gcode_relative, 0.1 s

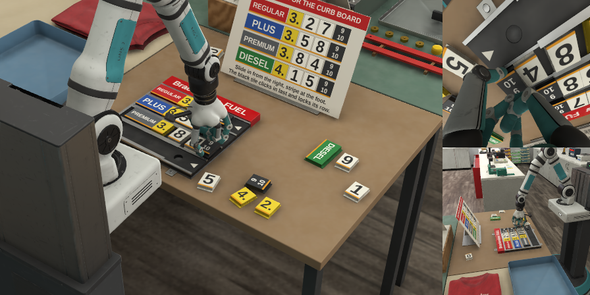R 461 -40 43, 7 -3 -100, 100 -4 8, 49, tips 0 -40 149, -20 7 93, 16 23 147, -17 24 148, 13 4 121. Base. Camera -823 -895 1280, 65 42 -63, 54 -84 0

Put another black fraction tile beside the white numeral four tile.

G91 G1 X0.8 Y7.5 Z0.5 A0.0 B0.0 C0.0 S33.9
